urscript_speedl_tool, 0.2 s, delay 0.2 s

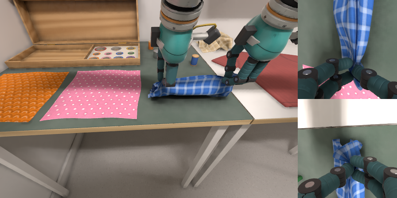R 212 181 298, 0 93 36, 6 36 -93, 0, tips 0 0 145, 12 12 147, -12 13 146. L 42 181 290, -3 93 36, 6 36 -93, 0, tips 0 14 144, 12 -1 144, -12 2 146. Base. Head -3 42. Camera 264, 0 67 74, 100 0 0

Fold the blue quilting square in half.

speedl(in_tool([-0.005, 0.086, 0.025, 0.34, -0.01, -0.01]), a=5) # right
rq_move(254) # right
set_thumb([0.000, 0.000, 0.000]) # right
set_index([0.000, 0.000, 0.000]) # right
set_middle([0.000, 0.000, 0.000]) # right
speedl(in_tool([-0.004, 0.086, 0.026, 0.34, -0.02, 0.01]), a=5) # left
rq_move(254) # left
set_thumb([0.000, 0.000, 0.000]) # left
set_index([0.000, 0.000, 0.000]) # left
set_middle([0.000, 0.000, 0.000]) # left
set_base([0.000, 0.000, 0.00])
set_head([0.00, 0.00])
